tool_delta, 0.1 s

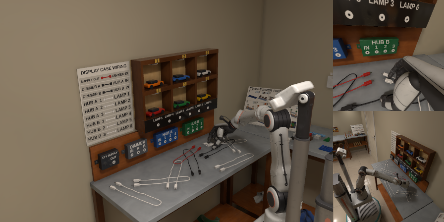R 263 807 1752, -49 87 -8, -17 0 99, 42, tips 19 23 174, 22 111 174, 9 62 105, -14 57 94, -30 56 85. Base. Camera 835, -1 31 95, 100 4 0

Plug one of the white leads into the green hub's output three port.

R497499507501500500501t500500500i499501500m500500500r500500500l500500500 B500500500
